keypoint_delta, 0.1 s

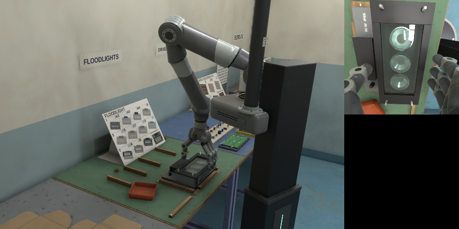R 156 725 1542, -1 100 1, 86 1 -51, 127, tips 0 -77 176, 30 74 178, 0 74 178, -30 74 178. Base. Camera 830, 1 31 95, 100 -4 0

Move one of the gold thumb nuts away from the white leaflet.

R500484501497500502505500497t500500500i500500500m500500500r500500500 B500500500
